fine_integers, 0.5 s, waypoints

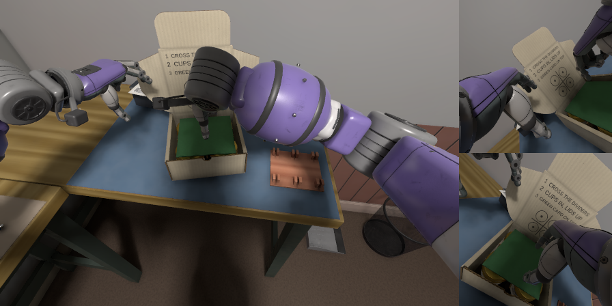R 503 0 158, 11 2 -99, 99 3 11, 38, tips 15 11 125, 15 84 126, 6 44 74, -10 40 66. L 550 155 214, 44 -23 -87, -73 47 -49, 88, tips 15 4 125, 23 -99 126, 6 -100 125, -10 -40 66. Base. Camera 100 -11 494, 66 -9 -75, -13 -99 0
50318,-36,15846,21326,22081,1426,3829,1482,1054,12464,1464,8361,12606,649,4406,7377,-982,4010,6560,54998,15462,21381,-13586,24369,-6174,8849,1524,381,12465,2344,-9948,12570,600,-9989,12538,-982,-3999,6611,0,0,0

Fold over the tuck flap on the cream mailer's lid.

54539,-139,27216,19449,21178,4249,6211,1482,-546,12464,1464,9961,12606,644,4414,7297,-981,3989,6490,56685,10747,22993,-14060,23297,-7498,8906,1517,564,12415,2349,-9921,12577,605,-9971,12544,-983,-4028,6495,31,34,0
